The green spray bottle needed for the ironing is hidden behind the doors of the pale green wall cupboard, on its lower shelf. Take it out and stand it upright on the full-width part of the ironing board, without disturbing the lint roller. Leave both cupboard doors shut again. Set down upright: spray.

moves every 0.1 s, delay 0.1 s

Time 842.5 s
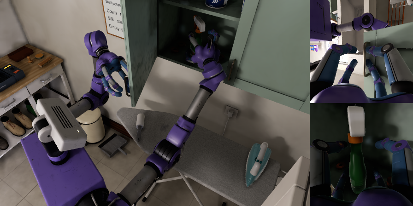C546 R551665522489500599570571508116t500432679i567500679m500567679r432500679 L461673443551540424543565563044t500532679i532500679m500468679r468500679

R496500490500497500500
R496500491r500499500
R497500494500498500500
R498500497
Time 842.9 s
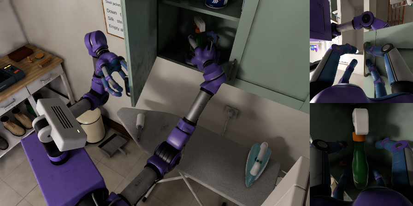C546 R550665518486500599570571510116t500432679i567500679m500567679r433500679 L461673443551540424543565563044t500532679i532500679m500468679r468500679

hold
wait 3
Rt500505500i495500500m500495500r505500500
R499500500
Rt500505500i495500500m500495500r505500500
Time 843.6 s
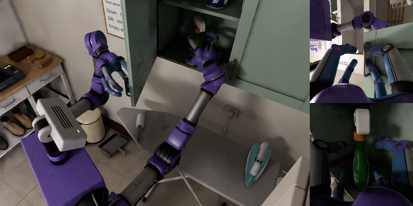C546 R549665518485500599570571510111t500435679i565500679m500565679r435500679 L461673443551540424543565563044t500532679i532500679m500468679r468500679

R498501501t500505500i495500500m500495500r505500500
Rt500505500i495500500m500495500r505500500
R500502500t500505500i495500500m500495500r505500500
Rt500505500i495500500m500495500r506500500
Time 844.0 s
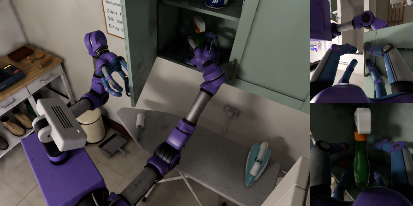C546 R549665518485500599570571510098t500442679i559500679m500559679r441500679 L461673443551540424543565563044t500532679i532500679m500468679r468500679

R500502500t500505500i495500500m500495500r506500500
Rt500505500i495500500m500495500r506500500
R500502500t500505500i495500500m500495500r506500500
Rt500505500i495500500m500495500r506500500
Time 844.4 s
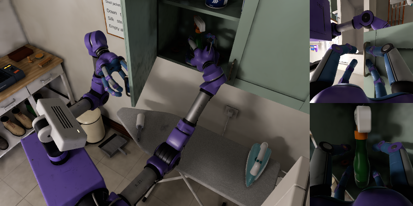C546 R549666518485500599570571510087t500447679i554500679m500554679r448500679 L461673443551540424543565563044t500532679i532500679m500468679r468500679

R500501500t500505500i495500500m500495500r506500500
Rt500505500i495500500m500495500r506500500
Rt500505500i495500500m500495500r501500500
R500500500t500505500i495500500m500499500
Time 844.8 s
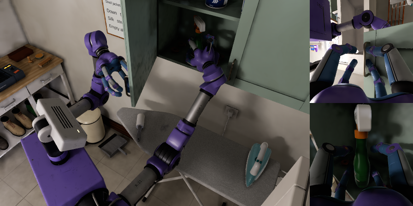C546 R549666518485500599570571510076t500454679i548500679m500549679r453500680 L461673443551540424543565563044t500532679i532500679m500468679r468500679

Rt500505500i495500500
Rt500505500i495500500
Rt500505500i495500500m500500499
Rt500505500i495500500
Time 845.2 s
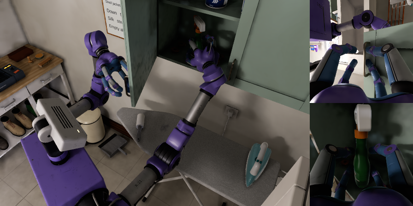C546 R549666518485500599570571510069t500460679i542500679m500549679r452499679 L461673443551540424543565563044t500532679i532500679m500468679r468500679

Rt500505500i495500500
Rt500501500i495500500
Rt500499500i494500500m499500500
Rt500509496i487500494m499487496r515500495
Rt500520491i475500487m499473490r528500489
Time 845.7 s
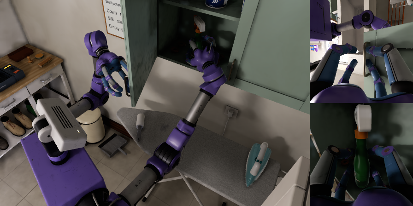C546 R549666518485500599570571510065t500464679i536500679m500548678r454499679 L461673443551540424543565563044t500532679i532500679m500468679r468500679

Rt500527487i465499480m500464485r537501483
Rt500524488m497468486r531504486
Ri467494481m493471487r524508489
Ri467492481m490472487r522510490
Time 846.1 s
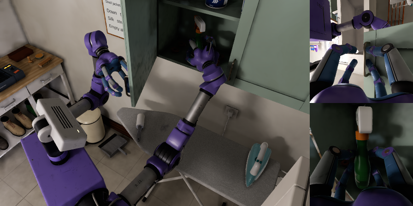C546 R548666518485500599570570511053t500469677i534504677m507541677r464494675 L461673443551540424543565563044t500532679i532500679m500468679r468500679

Rr522511490
Lt500499500
Ri467490481m489472487r522513490
hold
Rt501522488i467489481m488472487r522514490
R501498500
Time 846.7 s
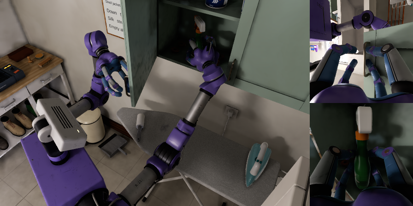C546 R549666518485500599570570511053t500469677i534504677m506541676r464494676 L461673443551540424543565563044t500532679i532500679m500468679r468500679

R501494500t501522488i467487481r522516490
R500489500
R499486499t501521489i468484482m489471487r523517489
R499489499t501521489m488471487r523518489
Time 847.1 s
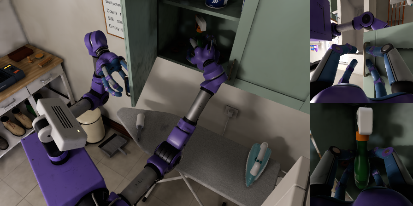C546 R549662518485500599570571510053t500469677i533504677m505542677r463494676 L461673443551540424543565563044t500532679i532500679m500468679r468500679

Rt501521489i468483482r523519489
R500498500t501521488i468482481
Rt501521488i468481481m487471486r523520488
Rt501521488
Rt502521489i468480481r523521488
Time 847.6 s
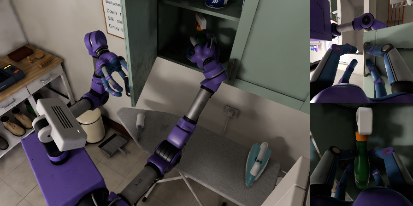C546 R549662518485500599570571510054t500469677i533504677m505542677r463495676 L461673443551540424543565563044t500532679i532500679m500468679r468500679

Rt502521489i468479481m486471486r523522488
Rt502521489
Rt502521489r523522488
Rt502521489m485470486
Rt502521489
Rt502521489r524522488
R498498496t502521489m484470486
R497498489t502521489 Lt500501500
R495497480t502521489
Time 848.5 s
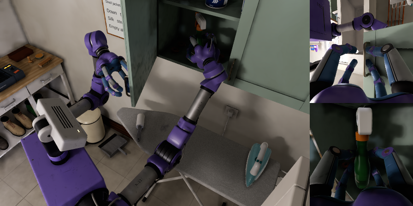C546 R548661516486500599570571510054t500469677i533504677m505542677r462495676 L461673443551540424543565563044t500532679i532500679m500468679r468500679

R493496472501498500500t502521489 Lt500500499
R491494464501496500500t502521488m483470485 Lt500499500
R490495456500494500500t503521488
R491497451500494500500t503521488
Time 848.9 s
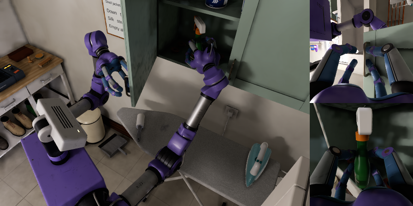C546 R545660501482499598569571513054t500469677i533504677m505542677r462495676 L461673443551540424543565563044t500532679i532500679m500468679r468500679

R491501451500494500500t503521488m482470485
R496514461499495500500t503521488
R503533476499495500500t503521488
R509547488500494500500t503521488r524523487
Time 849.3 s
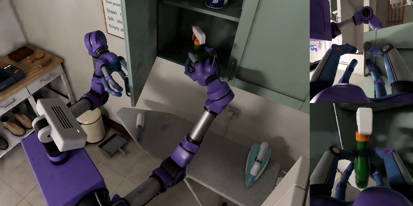C546 R543666485475500597569571517054t500469677i533504677m504542677r462495677 L461673443551540424543565563044t500532679i532500679m500468679r468500679

R511552491500495500500t503521488m482470485
R510552490500495500500t503521488
R510552490500496500500t503521488m481470485
R510552491500497501500t503521488
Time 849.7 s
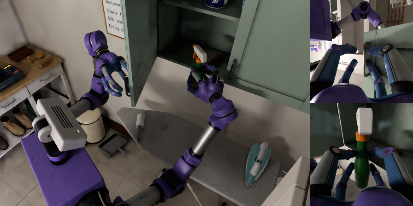C546 R547688481469500595568570522054t500469677i533504677m504542677r462495677 L461673443551540424543565563044t500532679i532500679m500468679r468500679

R510552491500497500500t503521488
R510551491500497500500t503521488r525523487
R510551491t503521488
R509551491500499500500t503521488i469478481m480470484
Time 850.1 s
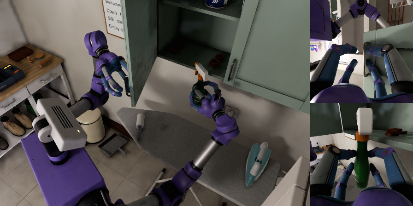C546 R552711477466500594567571524054t500469677i533504677m504542677r462495677 L461673443551540424543565563044t500532679i532500679m500468679r468500679

R508551490500499500500t503521488
R508551490t503521488
R508551489500499500500t503521488
R507551489t503521488
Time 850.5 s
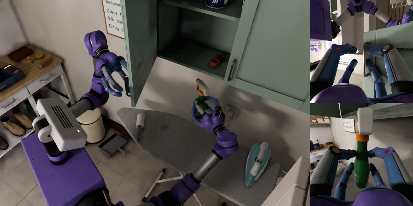C546 R555733472465500594566570525054t500469677i533504677m504542677r462495677 L461673443551540424543565563044t500532679i532500679m500468679r468500679

R507551488t503521488
R506551488t503521488m479470484
R506551487t503521488
R506551487499501500500t503521488
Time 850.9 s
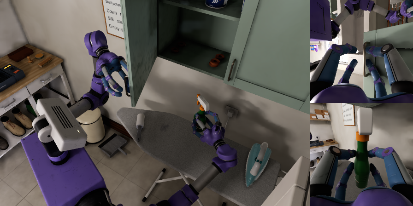C546 R558755467465500594566571525054t500469677i533504677m504542677r462495677 L461673443551540424543565563044t500532679i532500679m500468679r468500679

R505550486t503521488
R504550486500501500500t503521488
R503550485500502500500t503521488
R503547486t503521489
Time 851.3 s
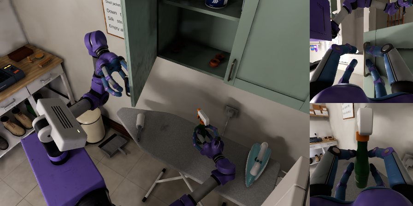C546 R560777461467500594567571523054t500469677i533504677m504542677r462495677 L461673443551540424543565563044t500532679i532500679m500468679r468500679

R502541489500501500500t503521489m479469484
R501534493500501500500t503521489
R500528497t503521489
R499521500t503521489
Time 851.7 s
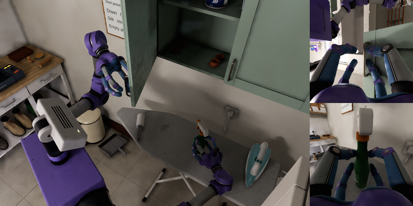C546 R561793458468500595567571523054t500469677i533504677m503542677r462495677 L461673443551540424543565563044t500532679i532500679m500468679r468500679

R499515501t503521488
R499510500t503521488
R500506500t503521488
R500503500t503521488
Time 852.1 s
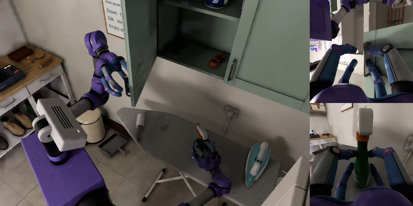C546 R561799458468500595567571522054t500469677i532504677m503542677r462495677 L461673443551540424543565563044t500532679i532500679m500468679r468500679

Rt503521488
R500499500t503521488
Rt503521488
Rt503521488r526523486
R500500500t503521488
R500502500t503521488
R500503500t503521488 Lt500500499
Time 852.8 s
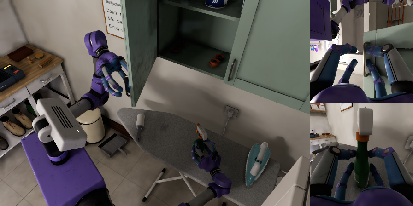C546 R561799458468500595567571522054t500469677i533504677m503542677r462495677 L461673443551540424543565563044t500532679i532500679m500468679r468500679

R500499500t503521488
Rt503521488
Rt503521488
Rt503521488
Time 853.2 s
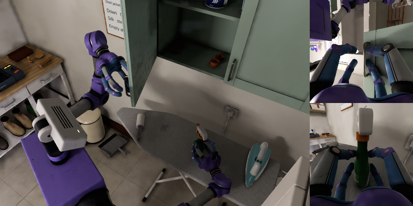C546 R561799458468500595567571522054t500469677i533504677m504542677r462495677 L461673443551540424543565563044t500532679i532500679m500468679r468500679

Rt503521488 Lt500500501
Rt503521488
R500500500t502519490i470484483m484470485r525518488
Rt501509496i486494494m495486495r512506496 L501500499
R499499500t500499500i501500500m500501500r499500500 L503500499
Rt500497500i502499500m500502500r497500500 L507500497499499499500
Rt500496500i504499500m499504500r495501500 L511500496498498499500
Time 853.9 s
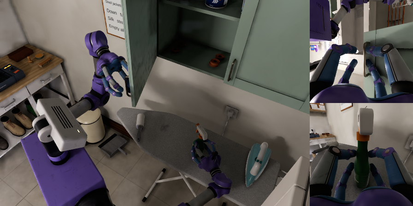C546 R560799458468500595567571522058t500467678i534506677m504545677r460494677 L463673442551539424543565562044t500532679i532500679m500468679r469500679

Rt500483501i516497501m498513501r486503501 L520501494498496498500
Rt500471500i529496501m496529501r471505501 L531501491497495498500
Rt500468500i528496501r470505501 L542501490496493497500r499501501
Rt500482500m498513500r485503500 L549500490495490496500
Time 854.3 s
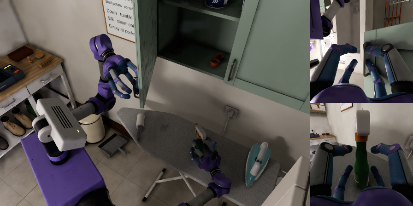C546 R560799458468500595567571522110t500439678i559501678m501568679r435499678 L475673439558534426541566562044t500532679i532500679m500468679r469499679

Ri509499500m499499500r497501500 L553500492495488496500
L554500495496488496500
L554501499497487497500
L553500502498486498500
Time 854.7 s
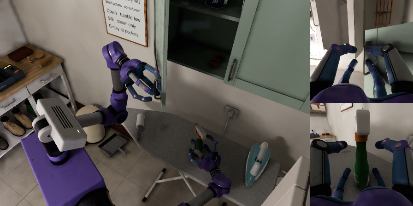C546 R560799458468500595567571522117t500432678i567500678m500568679r431500678 L499673437571527434534568565044t500532679i532500679m500468679r468500679

L553500505500485500500
L553500509501485501500
L553499512502485503500
L552498516503485505500
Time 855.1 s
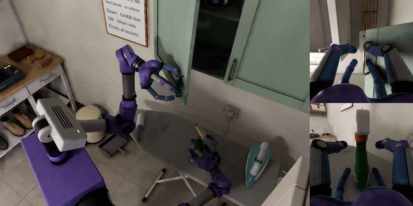C546 R560799458468500595567571522116t500432678i567500678m500568679r432500678 L522673441581529449520568570044t500532679i532500679m500468679r469500679

R501500497 L550498519504484506500r499500499
R503500492 L549499522504484507500t500499499
R505499486 L546499524503484507500r499500500
R507499481 L543498526503484506500
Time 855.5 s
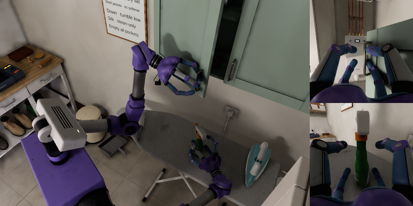C546 R561799455468500595567571522116t500432678i567500678m500568679r432500678 L543672450586540469497566575044t500532679i532500679m500468679r469500678

R508497475 L537498525502485504500
R510494470 L531499523502487503500
R511491466500499500500 L525499521501488501500
R512490464 L520499518501490500500
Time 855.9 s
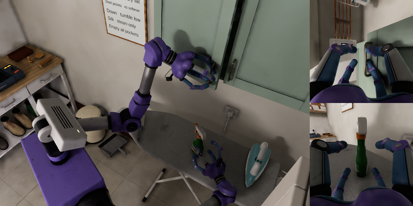C546 R566796443468500595567571522116t500432678i567500678m500568679r432500678 L556672461588546485480563575044t500532679i532500679m500468679r468500679

R512488466 L516499516500492500500
R510488471501499500500 L514499514500493500500
R508490477 L512499512500494500500
R506493482500499500500 L510500509500495499500
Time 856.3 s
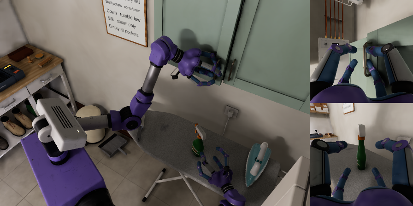C546 R570791429467500595567571523116t500432678i567500678m500568679r432500678 L563672467588547494472563572044t500532679i532500679m500468679r468500679

R503495489 L508500508500496499500r500501500
L507500507500496500500
L505499506r500501501
L504499505500498500500
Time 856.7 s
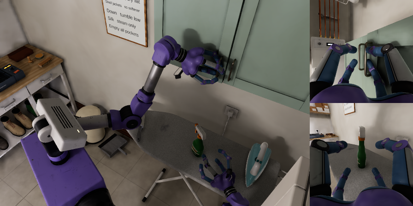C546 R571790427467500594567571523116t500432678i567500678m500568679r432500678 L566672469588547498469563571044t500532679i532500679m500468679r468501679

L504500505500498499500t500500501
L503501504
L502501503500499500500r500500499
L501501504
